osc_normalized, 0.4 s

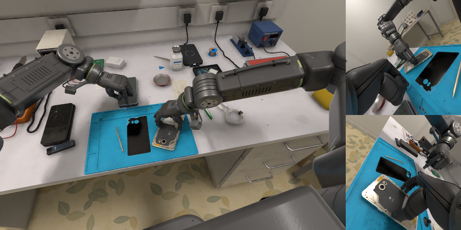R 430 -103 31, 0 0 -100, 55 83 0, 52, tips 12 7 104, 20 72 105, 5 72 105, -8 34 56, -18 33 50. L 542 16 72, -11 -25 -96, 38 88 -27, 0, tips 17 -37 67, 15 -39 104, 5 -36 62, -8 -34 55, -18 -32 50. Base. Head -17 52. Camera 126 -22 498, 58 -18 -79, -29 -96 0

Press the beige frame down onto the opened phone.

[0.000, -0.001, -0.053, 0.000, 0.000, 0.000, -0.30, 0.000, 0.000, 0.000, 0.000, 0.000, 0.000, 0.000, 0.000, 0.000, 0.000, 0.000, 0.000, 0.000, 0.000, 0.000, 0.000, 0.000, 0.000, 0.000, 0.000, 0.000, 1.00, 0.000, 0.000, 0.000, 0.000, 0.000, 0.000, 0.000, 0.000, 0.000, 0.000, 0.000, 0.000, 0.000, 0.000, 0.000, 0.000, 0.000, 0.000, 0.000, 0.000]
